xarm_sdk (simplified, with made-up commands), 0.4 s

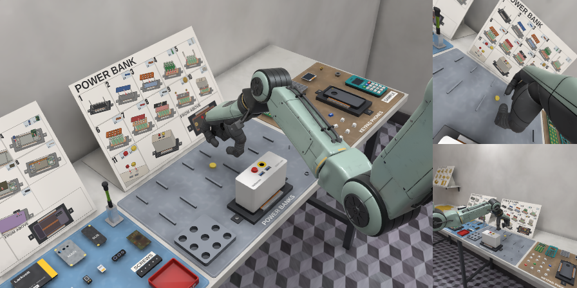R 653 -51 910, -1 1 -100, 99 17 -1, 14, tips 22 33 128, 23 80 130, 8 52 89, -14 48 80. Base. Camera -53 497 1665, 62 -46 -64, -62 -79 -3
arm.set_servo_cartesian([653.2, -51.5, 910.1, -179.5, -0.4, 99.8])
arm.set_gripper_position(106)
arm.move_thumb(22.5, 32.6, 128.5)
arm.move_index(23.4, 80.0, 130.5)
arm.move_middle(8.2, 52.1, 89.1)
arm.move_ring(-13.7, 48.0, 79.6)
base.move(0.0, 0.0, 0.0)

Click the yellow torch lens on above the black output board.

arm.set_servo_cartesian([698.4, -49.8, 871.5, -180.1, -0.2, 99.7])
arm.set_gripper_position(109)
arm.move_thumb(22.6, 32.2, 129.0)
arm.move_index(23.4, 80.1, 130.4)
arm.move_middle(8.2, 52.2, 89.1)
arm.move_ring(-13.7, 48.2, 79.3)
